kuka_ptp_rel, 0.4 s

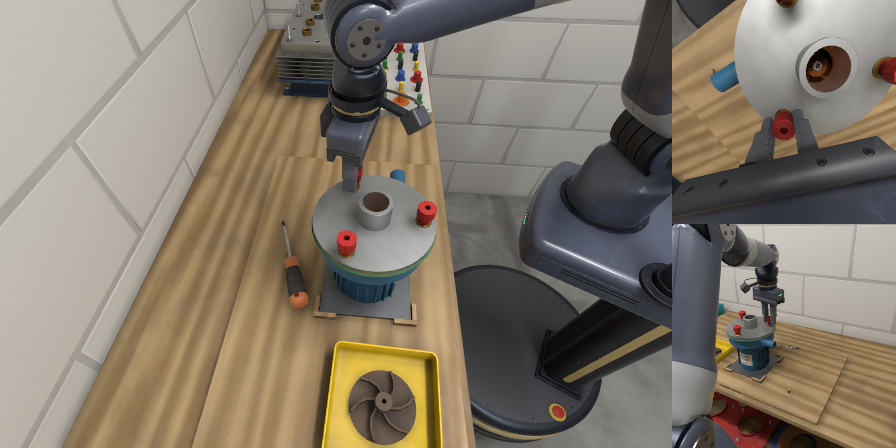R joints -41 38 65 0 77 26, 453 343 212, 0 0 -100, -26 97 0, 25. Torso joints 518. Base. Camera 262 693 596, 33 -52 -78, -85 -53 0

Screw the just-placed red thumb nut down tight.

PTP_REL {A1 0.11, A2 -0.08, A3 0.16, A4 0.21, A5 -0.12, A6 51.05}
GRIP(0.0)
